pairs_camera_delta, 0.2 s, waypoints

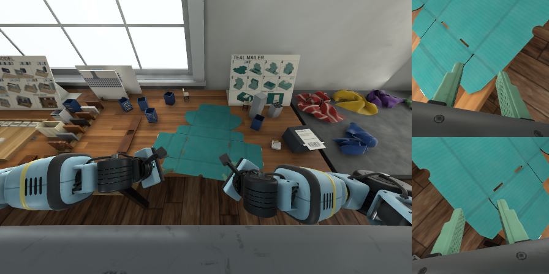R 87 123 501, -14 1 99, 57 -81 9, 44. L -144 99 519, 32 6 94, 34 92 -17, 44. Base. Head 0 50. Camera 1360, 0 -64 -77

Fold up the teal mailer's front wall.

R: position x=-2 y=+15 z=+6 rotation rx=+11.0 ry=+0.1 rz=-9.2 | L: position x=-1 y=+14 z=+8 rotation rx=+12.0 ry=+2.6 rz=+7.0 | base forward=+0 left=+0 turn_left=+0.0
